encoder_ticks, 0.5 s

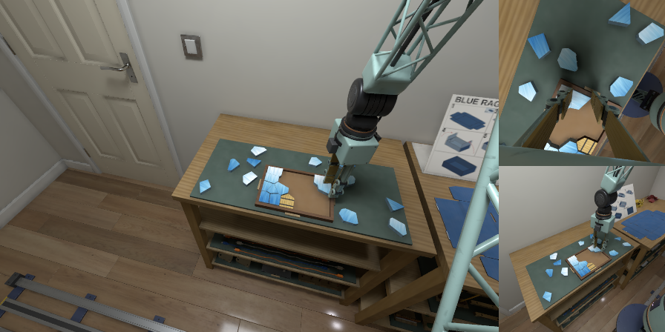R joints -7 29 129 1 21 -101, 596 71 57, 0 0 -100, -95 -30 0, 50. Torso joints 65. Camera 57 230 674, 66 17 -73, 25 -97 0
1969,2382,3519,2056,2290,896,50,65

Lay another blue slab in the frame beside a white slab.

1966,2382,3519,2045,2291,909,65,65
